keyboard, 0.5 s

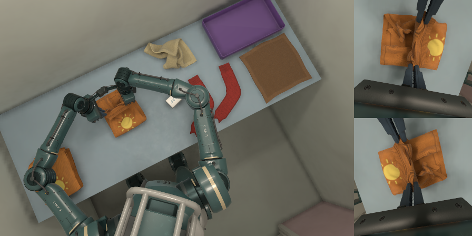R -228 1174 237, -12 96 -25, -45 17 88, 6. L -333 1174 180, 27 96 -6, 44 -17 -88, 4. Base. Camera 2061, 0 99 13, 100 0 0

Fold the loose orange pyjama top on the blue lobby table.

R> a12 f36 w21 x2 L> a13 f35 w21 x2
